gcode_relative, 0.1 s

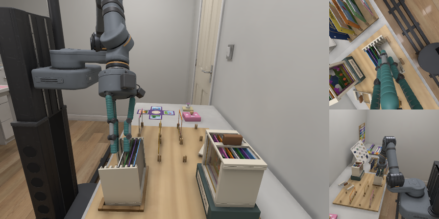R 371 -424 146, 7 -44 -90, -99 -12 -3, 24. Base. Camera 472 -834 398, 3 94 -33, 100 -2 4

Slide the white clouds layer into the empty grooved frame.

G91 G1 X0.2 Y1.0 Z0.2 A-0.2 B0.0 C-1.9 S24.2
